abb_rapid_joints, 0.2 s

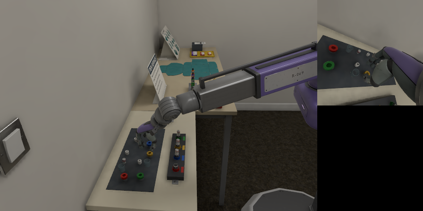R joints -29 80 183 -31 -57 58, 730 300 78, -1 -2 -100, 96 -29 0, 29, tips 15 26 122, 24 69 123, 6 69 122, -9 31 78, -18 32 70. Torso joints 697. Base. Camera 423 1030 671, 28 -84 -46, -96 -29 -6
MoveAbsJ [-29.2,80.1,183.2,-31.5,-57.5,57.6], vmax, fine, tool0;
g_MoveTo 28.9;
Set_thumb [14.7,25.5,121.7];
Set_index [24.0,69.5,122.6];
Set_middle [6.1,69.3,122.3];
Set_ring [-8.6,31.5,78.1];
Set_little [-18.5,32.2,70.2];
Set_torso [697.3];
Set_base [0.0,0.0,0.0];

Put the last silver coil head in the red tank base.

MoveAbsJ [-28.0,80.5,235.4,-30.2,-56.2,55.3], vmax, fine, tool0;
g_MoveTo 29.0;
Set_thumb [14.8,24.9,121.6];
Set_index [23.9,70.2,122.9];
Set_middle [6.0,69.1,122.2];
Set_ring [-8.3,31.4,77.6];
Set_little [-17.4,32.4,70.6];
Set_base [0.1,-0.1,0.0];
